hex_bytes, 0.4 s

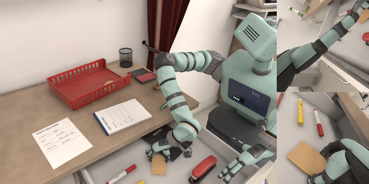R 83 717 548, -3 100 0, -100 -3 9, 52, tips 13 3 105, 18 69 105, 3 67 105. L 312 548 357, 5 98 -22, 96 2 29, 81, tips 104 -16 34, 30 -111 91, 4 -117 95. Camera 1493, 0 57 82, 100 0 0

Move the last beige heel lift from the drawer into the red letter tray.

7FE80D5BD80080080088B8008008008008008007FF7F17FF8008087FC800800800000800800800800800800800800800
